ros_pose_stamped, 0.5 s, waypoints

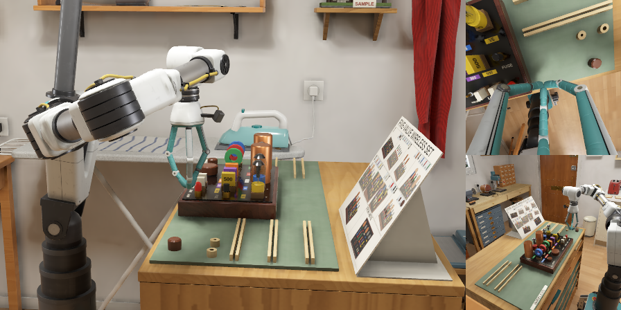R 382 -153 116, 1 0 -100, -72 -69 -1, 1, tips 0 -7 199, 6 4 200, -6 4 200. Base. Camera 610 -1575 527, -8 97 -23, 100 9 1
pose: {position: {x: 0.3818, y: -0.1535, z: 0.1164}, orientation: {x: -0.920, y: 0.391, z: -0.006, w: 0.003}}
gripper: {position: 0.0012}
thumb: {thumb_x: 0.0000, thumb_y: -0.0067, thumb_z: 0.1995}
index: {index_x: 0.0063, index_y: 0.0038, index_z: 0.1998}
middle: {middle_x: -0.0059, middle_y: 0.0037, middle_z: 0.1996}
base: {forward: 0.0000, left: 0.0000, turn_left: 0.000}

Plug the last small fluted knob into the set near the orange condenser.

pose: {position: {x: 0.3740, y: -0.3109, z: 0.0785}, orientation: {x: -0.874, y: 0.487, z: -0.009, w: 0.001}}
gripper: {position: 0.0003}
thumb: {thumb_x: 0.0000, thumb_y: -0.0067, thumb_z: 0.1988}
index: {index_x: 0.0057, index_y: 0.0036, index_z: 0.1997}
middle: {middle_x: -0.0058, middle_y: 0.0034, middle_z: 0.1987}
base: {forward: 0.0000, left: -0.0002, turn_left: 0.000}
